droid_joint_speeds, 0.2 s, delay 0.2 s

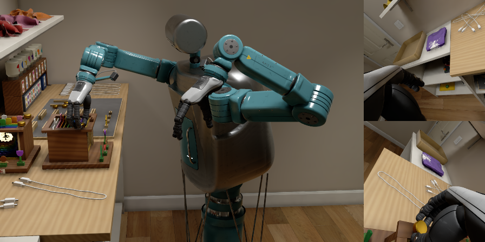R joints 121 18 -89 96 86 -63 35, 538 43 154, 0 0 -100, 68 73 0, 20, tips 15 29 124, 24 64 125, 6 65 125. L joints 92 123 -32 130 104 -91 39, 298 469 246, 0 0 -100, -91 -42 0, 96, tips 15 12 123, 21 -106 124, 4 -106 125. Torso joints 177. Base. Camera 705 1598 638, -30 -91 -30, -95 31 1

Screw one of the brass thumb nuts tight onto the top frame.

[0.25, -0.62, -0.18, -0.30, -0.06, -1.06, 1.99, 0.99, 0.000, 0.000, 0.000, 0.000, 0.000, 0.000, 0.002, -0.008, -0.007, 0.00, 0.00, 0.00, -0.01, 0.00, 0.00, 0.00, 0.00, 0.000, 0.000, 0.000, 0.000, 0.000, 0.000, 0.000, 0.000, 0.000, -0.002, 0.000, 0.000, 0.00]
